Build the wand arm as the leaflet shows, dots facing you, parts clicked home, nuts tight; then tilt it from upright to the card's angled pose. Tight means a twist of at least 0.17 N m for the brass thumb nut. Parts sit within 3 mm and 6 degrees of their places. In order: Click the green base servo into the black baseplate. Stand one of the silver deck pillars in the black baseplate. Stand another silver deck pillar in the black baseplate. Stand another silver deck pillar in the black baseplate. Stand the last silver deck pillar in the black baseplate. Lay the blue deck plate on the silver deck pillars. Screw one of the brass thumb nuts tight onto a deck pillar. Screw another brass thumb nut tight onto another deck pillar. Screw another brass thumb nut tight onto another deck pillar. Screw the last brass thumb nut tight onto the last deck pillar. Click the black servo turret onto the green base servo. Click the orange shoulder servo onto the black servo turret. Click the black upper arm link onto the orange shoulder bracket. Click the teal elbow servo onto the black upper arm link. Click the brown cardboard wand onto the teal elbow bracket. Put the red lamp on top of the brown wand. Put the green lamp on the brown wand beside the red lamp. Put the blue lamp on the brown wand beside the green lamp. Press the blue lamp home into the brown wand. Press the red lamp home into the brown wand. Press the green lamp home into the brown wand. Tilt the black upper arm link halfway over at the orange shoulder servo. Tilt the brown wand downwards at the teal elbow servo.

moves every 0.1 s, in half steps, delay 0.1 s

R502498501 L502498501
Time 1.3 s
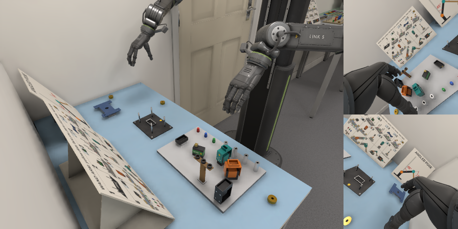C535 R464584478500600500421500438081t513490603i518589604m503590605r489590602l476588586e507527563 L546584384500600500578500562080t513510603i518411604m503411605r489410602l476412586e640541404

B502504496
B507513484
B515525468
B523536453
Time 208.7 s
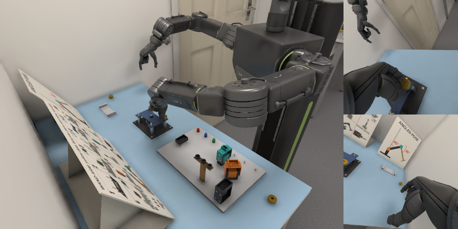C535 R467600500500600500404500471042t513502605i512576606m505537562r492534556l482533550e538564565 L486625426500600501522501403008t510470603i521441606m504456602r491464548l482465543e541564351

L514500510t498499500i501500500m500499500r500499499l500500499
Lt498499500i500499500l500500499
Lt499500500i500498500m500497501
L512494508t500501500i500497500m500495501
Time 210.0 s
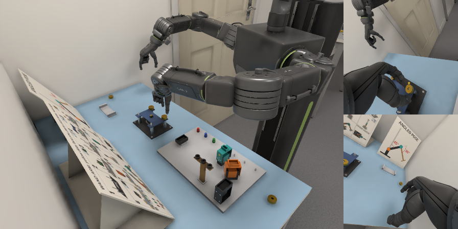C535 R467600500500600500404500471042t513502605i512576606m505537562r492534556l482533550e537564565 L491612423500600501523501403039t512486604i520435606m505434605r491466554l482467549e546556347

L599464393501486498500r500500501e618486411
L599474391501486498500
L600482389499484498500
L600488389499484498500
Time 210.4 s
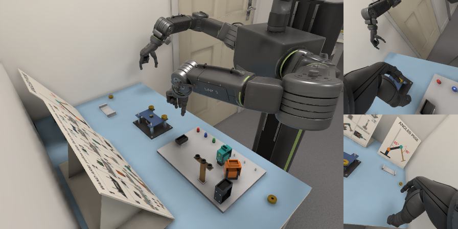C535 R468600500500600500404500471042t513502605i512576606m505537562r492534556l482533550e537564565 L506605406499600501530501405038t513486604i520435606m506435605r491466555l482467550e565553332

L602494387499484498500
L602500387499484498500
L602504389499486498500
L602508389499486498500
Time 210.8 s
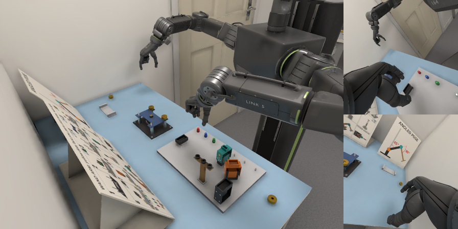C535 R468600500500600500404500471042t513502605i512576606m505537562r492534556l482533550e537564565 L522603388499600501539501408038t513486604i520435606m506435605r491466555l482467550e589558322

L600512389501484498500
L600516389501484498500
L601522391499484496500
L599526391499484496500e632562539
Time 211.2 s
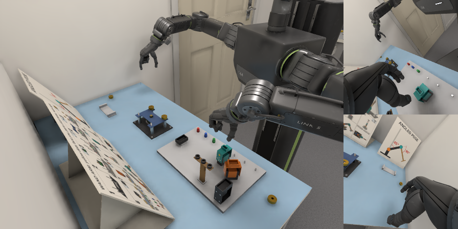C535 R468600500500600500404500471042t513502605i512576606m505537562r492534556l482533550e537564565 L538605370499600501547502412038t513486604i520435606m506435605r491466555l482467550e615567320

L599534393499484498500e628552548
L596540394499486498500e614536553
L595554398499486498500e603502554
L590564403499486498500e588478550
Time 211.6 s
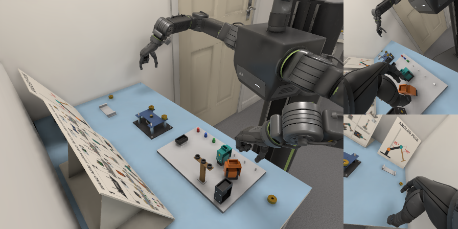C535 R468600499500600500404500471042t513502605i512576606m505537562r492534556l482533550e537564565 L553610353499600502554502416038t513486604i520435606m506435605r491466555l482467550e637576327

L572570420499486498500e564472539
L551568444497486497500e540484528
L530556469e519492514
L514542487
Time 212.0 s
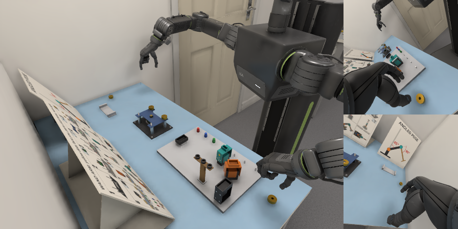C535 R468600500500600500404500471042t513502605i512576606m505537562r492534556l482533550e537564565 L565620339499600502561502421038t513486604i520435606m506435605r491466555l482467550e649573334

L507524498498498499500
L502510501
hold
hold
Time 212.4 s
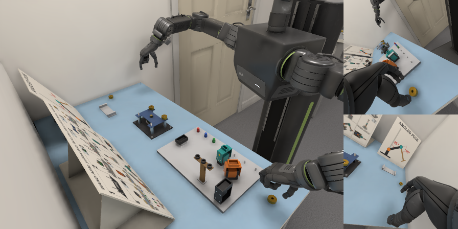C535 R468600499500600500404500471042t513502605i512576606m505537562r492534556l482533550e537564565 L567626338500600501563501422038t513486604i520435606m506435605r491466555l482467550e650573335

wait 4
L501500502
hold
hold
hold
L501508502
L501520502
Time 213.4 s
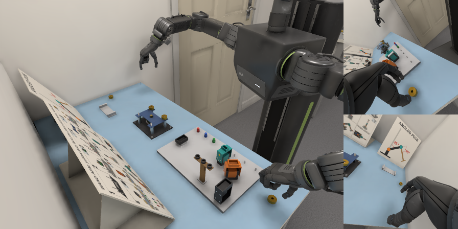C535 R468600499500600500404500471042t513502605i512576606m505537562r492534556l482533550e537564565 L567626338500600501563500422038t513486604i520435606m506435605r491466555l482467550e650573335

L504538501
L502550501
L502552501
L502544501
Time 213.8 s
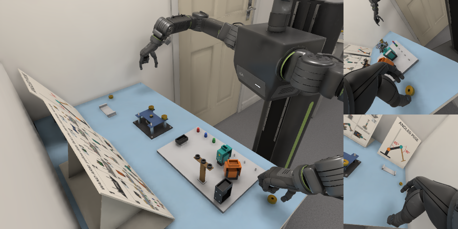C535 R468600499500600500404500471042t513502605i512576606m505537562r492534556l482533550e537564565 L567631338500600501563500422038t513486604i520435606m506435605r491466555l482467550e649573335

L502528501
hold
L501504502498500499500
hold
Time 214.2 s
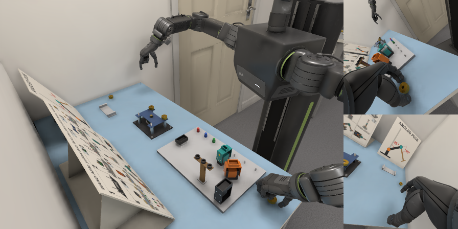C535 R468600499500600500404500471042t513502605i512576606m505537562r492534556l482533550e537564565 L567637338500600501563501422038t513486604i520435606m506435605r491466555l482467550e648572334

L502500501
hold
Lt500495500i500506500m500505500
hold
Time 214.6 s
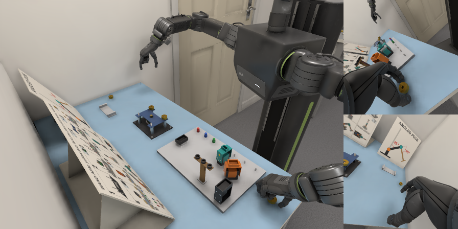C535 R468600499500600500404500471042t513502605i512576606m505537562r492534556l482533550e537564565 L567637338500600500563500422038t513486604i520435606m506435605r491466555l482467550e648572334

Li500506500m500505500
Lt500496500i500507500m500505500
Lt500496500i500506500m500505500
Lt500496500i500507500m500505500
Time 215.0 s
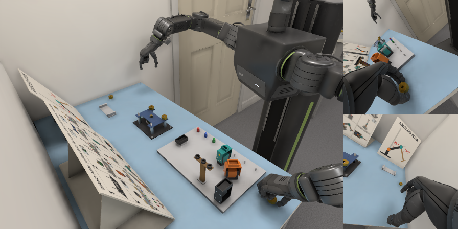C535 R468600499500600500404500471042t513502605i512576606m505537562r492534556l482533550e537564565 L567637338500600500563500422025t513480604i520444606m506442605r491466555l482467550e648572334

Lt500496500i500507500m500505500
Lt500496500i500502499m500505500
Lt500501500m500505500
Lt500495499i499505499m500501499
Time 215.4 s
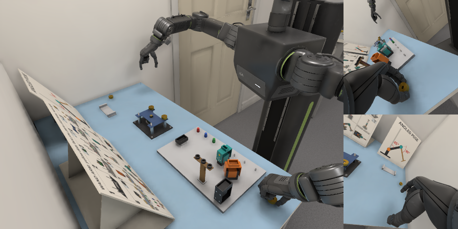C535 R468600500500600500404500471042t513502605i512576606m505537562r492534556l482533550e537564565 L567637338500600500563500422019t513479605i521448606m506447606r491466555l482467550e648572334

Lt501490497i499508498m500503498r500500498l501500499
Lt501487497m499503498l501500498
L502494501t501487497i499507498m499504498r500500497
L502486501m500505498l501500498
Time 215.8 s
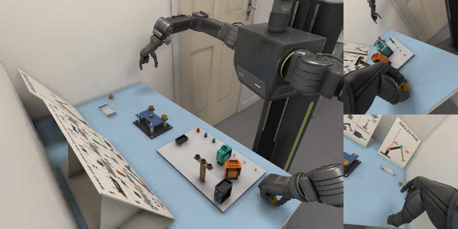C535 R468600499500600500404500471042t513502605i512576606m505537562r492534556l482533550e537564565 L567637338500600500563500422017t512478604i521449606m505447605r492466554l482467548e648572334

L501474502i498508498r500500498l500500498
L501458502r500500498
L497440503
L491420510r500500498l500500498e503502503
